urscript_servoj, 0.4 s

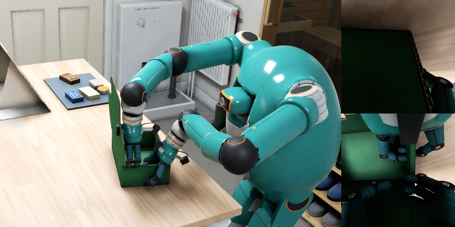R joints 103 4 -72 43 88 -93 -29, 506 105 73, -2 -6 -100, 3 100 -6, 24, tips 0 -22 129, 12 19 130, -12 19 130. L joints 79 54 -79 125 44 -82 1, 461 126 16, 54 2 -84, 2 100 3, 5, tips 0 20 130, 12 -3 129, -12 -2 127. Torso joints 478. Base. Camera 761 1395 900, -25 -86 -44, -97 24 7
servoj([1.7923, 0.0768, -1.2607, 0.7491, 1.5374, -1.6318, -0.5085]) # right
rq_move(207) # right
set_thumb([0.000, -0.022, 0.129]) # right
set_index([0.012, 0.019, 0.130]) # right
set_middle([-0.012, 0.019, 0.130]) # right
servoj([1.3761, 0.9437, -1.3791, 2.1771, 0.7659, -1.4351, 0.0237]) # left
rq_move(245) # left
set_thumb([0.000, 0.020, 0.130]) # left
set_index([0.012, -0.003, 0.129]) # left
set_middle([-0.012, -0.002, 0.127]) # left
set_torso([0.478])
set_base([0.000, 0.000, 0.0000])

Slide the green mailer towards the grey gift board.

servoj([1.8161, 0.0630, -1.3167, 0.7188, 1.5811, -1.6266, -0.5101]) # right
rq_move(179) # right
set_index([0.012, 0.032, 0.137]) # right
set_middle([-0.012, 0.033, 0.139]) # right
servoj([1.3820, 0.9506, -1.3760, 2.1827, 0.7683, -1.4351, 0.0229]) # left
rq_move(255) # left
set_thumb([0.000, 0.005, 0.123]) # left
set_index([0.012, 0.007, 0.123]) # left
set_middle([-0.012, 0.007, 0.121]) # left
set_torso([0.475])
